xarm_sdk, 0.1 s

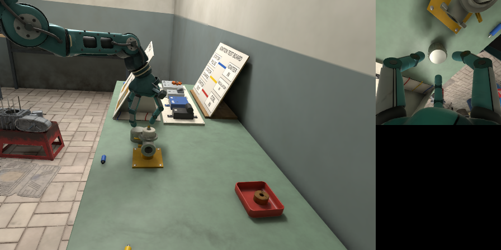R 528 215 879, -11 0 -99, -99 -1 11, 66, tips 0 -41 153, 36 21 152, -36 21 152. Base. Camera 465 -606 1234, 25 88 -41, 97 -23 10
arm.set_servo_cartesian([527.6, 215.3, 878.7, 173.8, 0.3, -89.2])
arm.set_gripper_position(377)
arm.move_thumb(0.0, -40.9, 152.5)
arm.move_index(35.7, 20.6, 152.1)
arm.move_middle(-35.6, 20.6, 152.3)
base.move(0.0, 0.0, 0.0)

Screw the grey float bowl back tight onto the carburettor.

arm.set_servo_cartesian([526.2, 217.0, 858.7, 173.8, 0.3, -89.2])
arm.set_gripper_position(349)
arm.move_thumb(0.0, -37.9, 152.5)
arm.move_index(32.7, 18.6, 152.1)
arm.move_middle(-32.7, 18.6, 152.3)
